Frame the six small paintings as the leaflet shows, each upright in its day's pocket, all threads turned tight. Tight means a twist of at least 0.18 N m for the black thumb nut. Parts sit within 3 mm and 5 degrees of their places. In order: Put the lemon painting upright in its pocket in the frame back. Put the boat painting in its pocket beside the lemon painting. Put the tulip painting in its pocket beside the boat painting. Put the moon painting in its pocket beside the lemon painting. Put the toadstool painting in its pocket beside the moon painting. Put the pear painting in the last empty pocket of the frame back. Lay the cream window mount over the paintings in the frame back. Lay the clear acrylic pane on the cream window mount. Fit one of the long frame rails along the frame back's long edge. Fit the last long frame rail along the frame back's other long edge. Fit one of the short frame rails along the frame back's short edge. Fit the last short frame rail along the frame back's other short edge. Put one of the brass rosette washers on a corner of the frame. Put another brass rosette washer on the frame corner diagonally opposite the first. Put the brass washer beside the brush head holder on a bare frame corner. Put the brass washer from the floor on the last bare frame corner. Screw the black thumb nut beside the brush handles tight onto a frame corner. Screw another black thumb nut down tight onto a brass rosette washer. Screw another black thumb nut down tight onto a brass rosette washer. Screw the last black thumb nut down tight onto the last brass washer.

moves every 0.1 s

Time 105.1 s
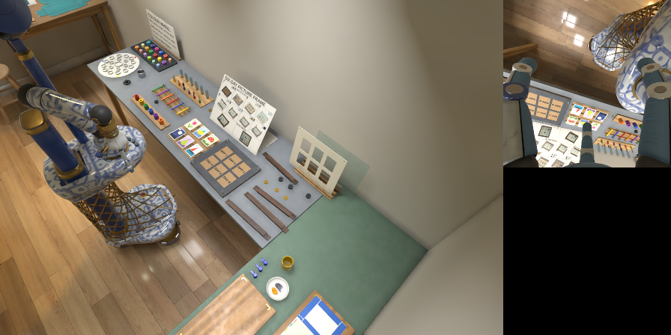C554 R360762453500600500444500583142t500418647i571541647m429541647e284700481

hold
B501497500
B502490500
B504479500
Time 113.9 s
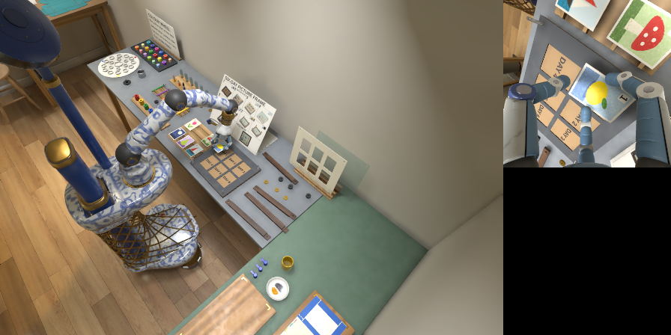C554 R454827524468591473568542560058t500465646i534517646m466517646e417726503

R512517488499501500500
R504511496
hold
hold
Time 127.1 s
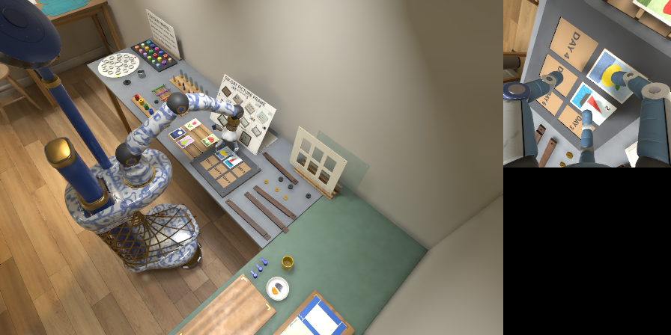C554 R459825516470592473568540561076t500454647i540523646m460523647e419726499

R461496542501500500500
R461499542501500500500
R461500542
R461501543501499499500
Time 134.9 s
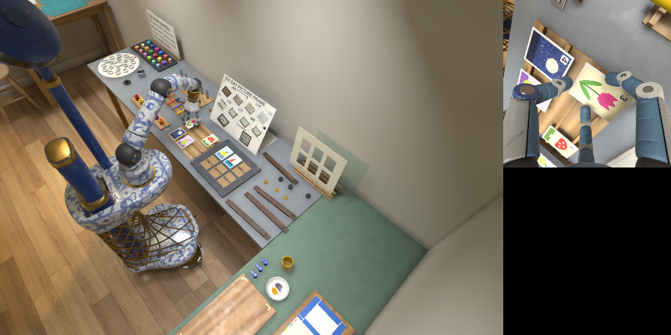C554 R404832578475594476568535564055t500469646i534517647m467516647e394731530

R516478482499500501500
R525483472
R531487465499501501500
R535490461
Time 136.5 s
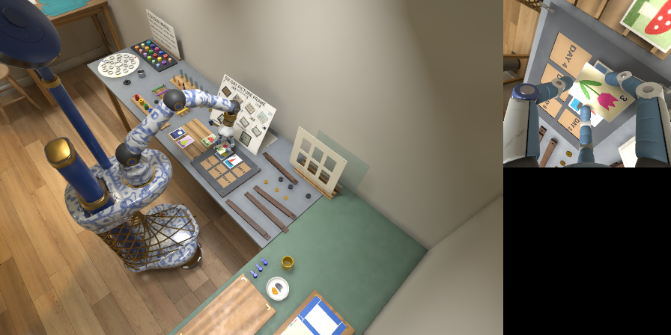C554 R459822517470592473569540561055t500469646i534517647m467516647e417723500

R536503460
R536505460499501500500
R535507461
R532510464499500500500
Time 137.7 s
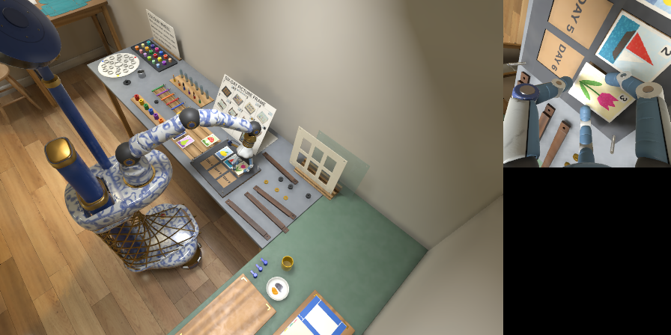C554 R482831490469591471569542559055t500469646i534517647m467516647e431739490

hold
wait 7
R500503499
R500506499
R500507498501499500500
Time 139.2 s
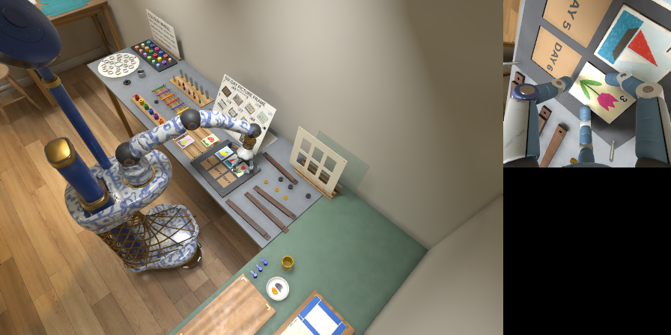C554 R483834490470591472569541560055t500469646i534517647m467516647e432741490

hold
hold
hold
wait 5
R500498501499499502500
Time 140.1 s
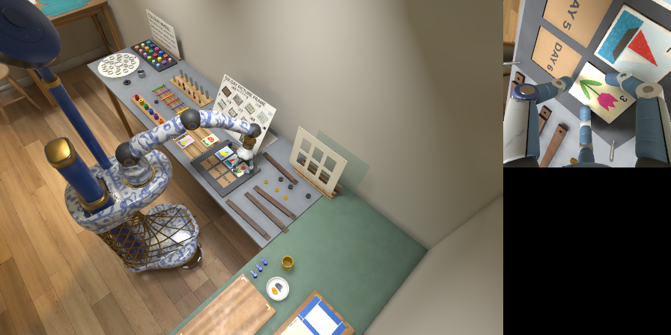C554 R483834490470591472569541560055t500469646i534517647m467516647e432741490

R500497501497499504500
R501499501497500504500
R501502501498500503500
Rm508499498
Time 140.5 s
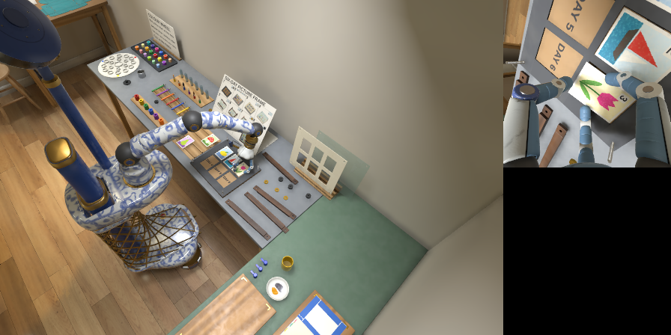C554 R483834490465588469566547559055t500469646i534517647m467516647e433745491

hold
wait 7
Rt500498500i495500499m505500499
Rt500492501i500503500m499504500
R500499500t500487501i505506500m494507500
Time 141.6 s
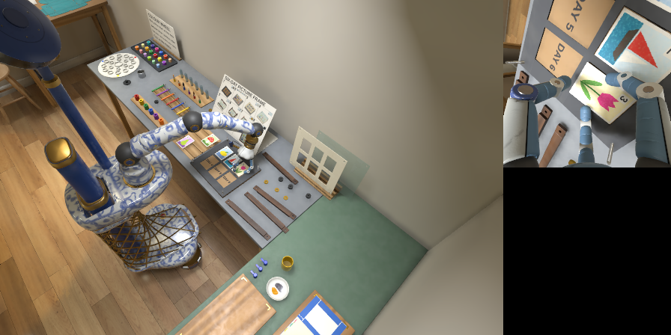C554 R483834490465588468566547559059t500464646i535518647m466517647e433746491

Rt500488501i506506500m493507500
Rt500492500
Rm495504500
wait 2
Rm497503500
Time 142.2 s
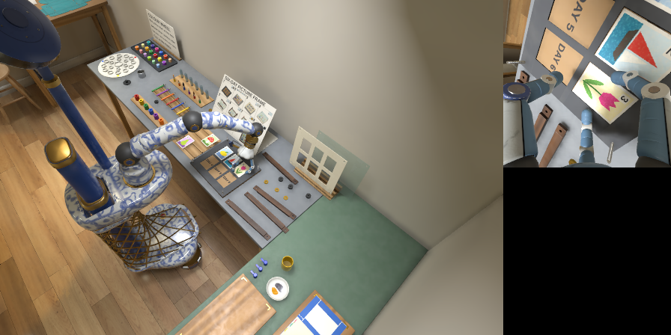C554 R483833490465588468566547559076t500454646i540523647m460522646e433745491

hold
Rm497503500
Ri501501500
Rm498503500
R498493500
R496483502m498503500
R486479509m500500501
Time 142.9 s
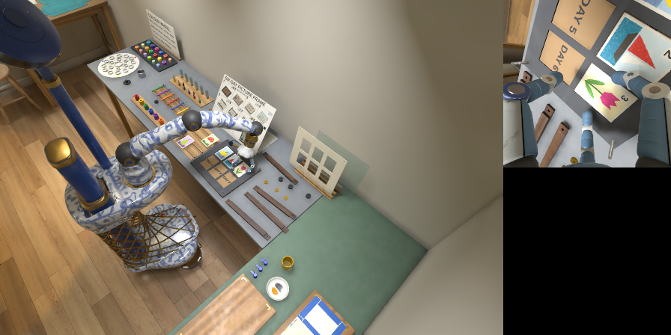C554 R482832491465588468566547559078t500454646i540523646m459525646e432743491

R474482518501500499500m501498500
R463487525i499500500m502498500
R457491529501501499500
R454494531
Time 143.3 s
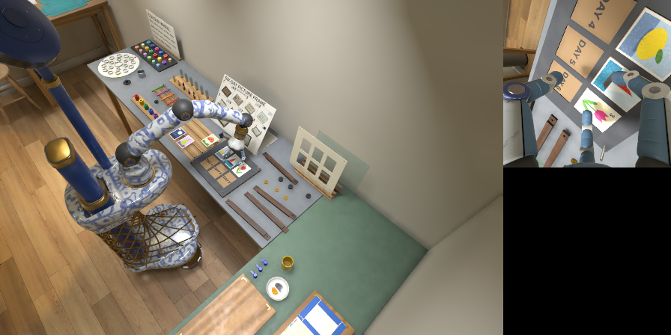C554 R468825500467589470567545559077t500454646i540524646m459523646e423729495

R453496532501501499500
R453498532
R453500531501500500500
R453501531501500500500e480484507
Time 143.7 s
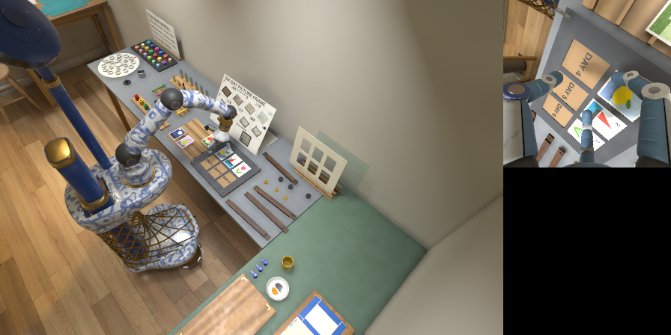C554 R449824513468590471568543560076t500454646i540524647m460523646e413719499

R453501531502500499500
R453501531
R452501532501501500500
R453502532501501499500
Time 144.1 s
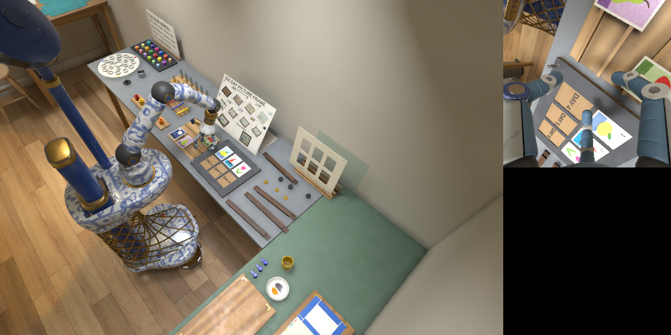C554 R431825525470591472568541560076t500454646i540524647m460523646e404713503

R453502532
R453502531502500499500
R453503531
R454503531502501499500
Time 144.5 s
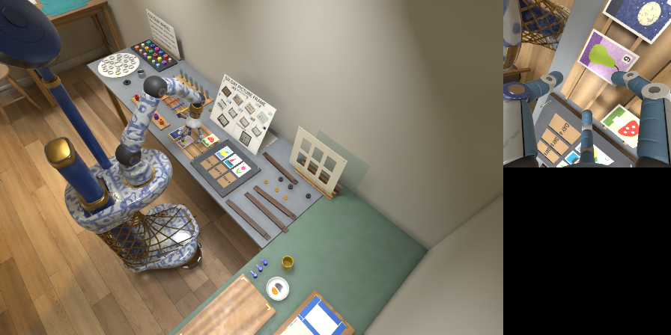C554 R409826540472592474570538561076t500454646i540524647m460523646e396711509

R453503531
R455502530501500499500
R458502528
R467502522502500500500
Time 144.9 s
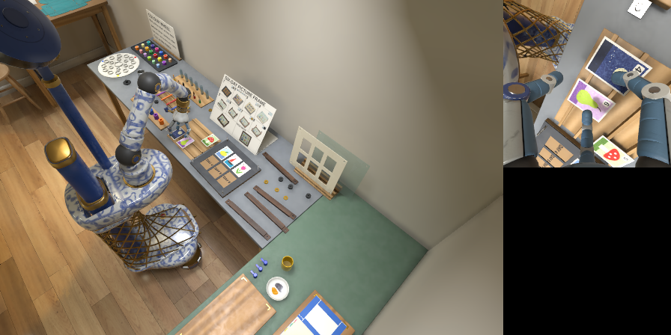C554 R390828552473593475570536561076t500454646i540524647m460523646e388711515

R476502516
R486501509501501500500
hold
hold
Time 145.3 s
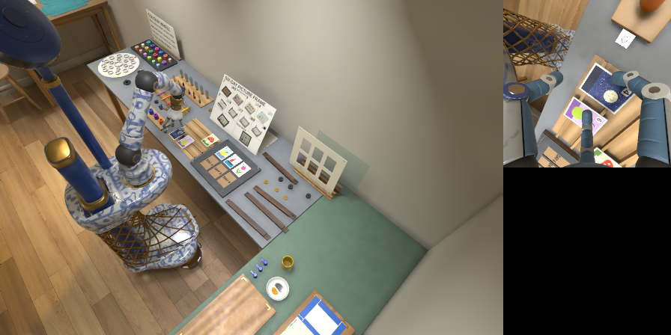C554 R383828557473594477571535561076t500454646i540524647m460523646e386712517

hold
R501508502
R502517503t500503500i498498500m502499500
R502520503t500508500i493495500m507496500
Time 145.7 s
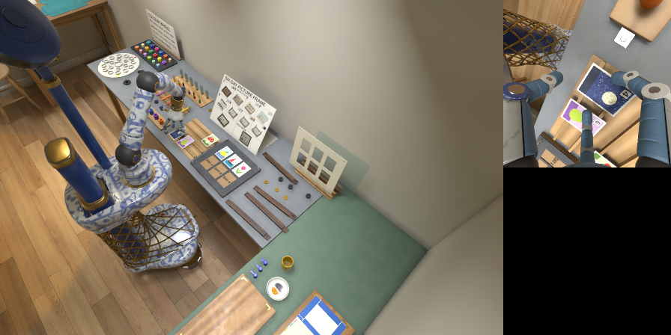C554 R384832558473593477571536561076t500454646i539523647m460523646e387714519

R501517501t500512500i490494500m510494500
R500509500t500512500i490494500m510494500
R500503500t500502500i497498500m503498500
Rt500502499i493497499m506498499
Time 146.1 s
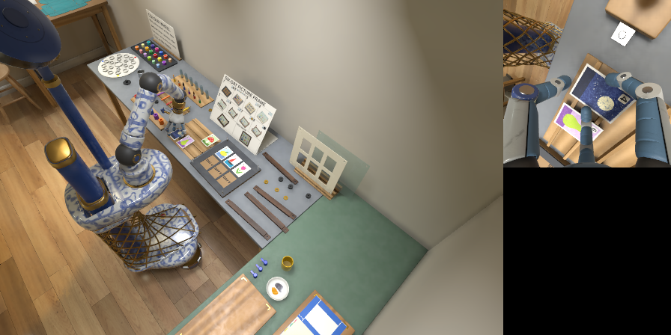C554 R384836558473594477571535561058t500466647i534518647m466518647e388716521

Rt500501499i493498498m507498498
hold
hold
Rm507499499
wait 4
R500499500
R500489499
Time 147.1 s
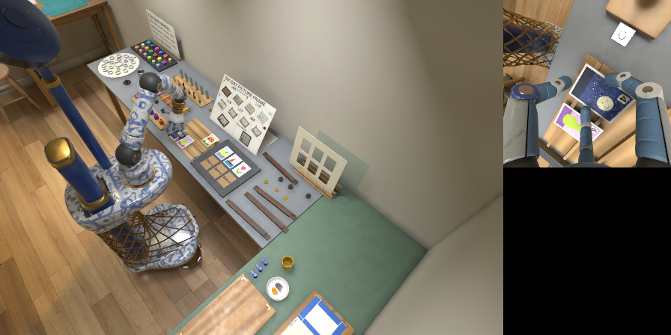C554 R384836558473594477571535561056t500467646i533517646m466517646e388716521

R502479498
R509475490
R518478481
R529483471499500501500
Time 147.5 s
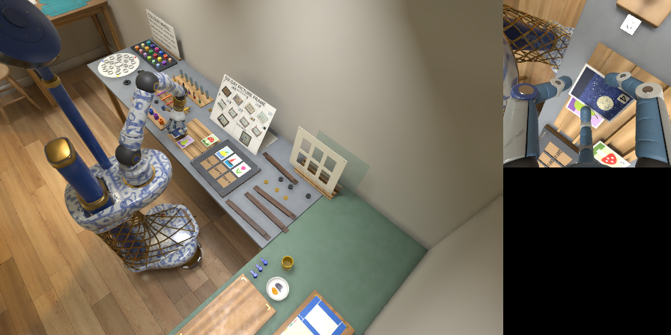C554 R389826553473594477571535561056t500467646i533517646m466517646e387710515

R536487464498500501500
R539491460498500501500
R539494460498499501500
R539497460498499501500
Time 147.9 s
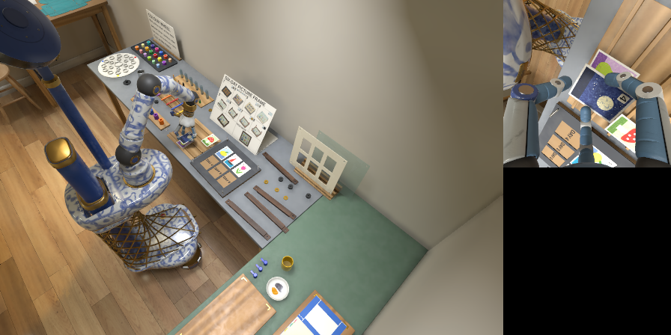C554 R405823536471593475570538561056t500467646i533517646m466517646e392707506

R540499459498500501500
R540500459
R539501459498500501500
R539504459
